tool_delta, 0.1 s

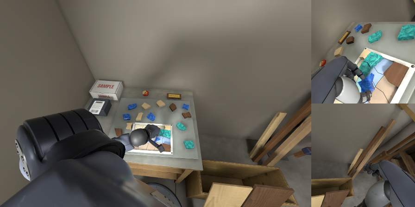R 559 298 24, 0 100 0, 64 0 77, 96, tips 15 -12 123, 21 106 124, 4 106 125, -13 107 122, -28 104 102. L -5 669 294, 1 100 0, -52 0 -86, 15, tips 15 -25 124, 15 -66 125, 6 -45 63, -10 -42 56, -22 -41 51. Head 40 50. Camera 736, 0 77 64, 100 0 0

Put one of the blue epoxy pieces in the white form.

R500500500 L463516503500499457485t503480494i503519494m500500499r500499499l500499500
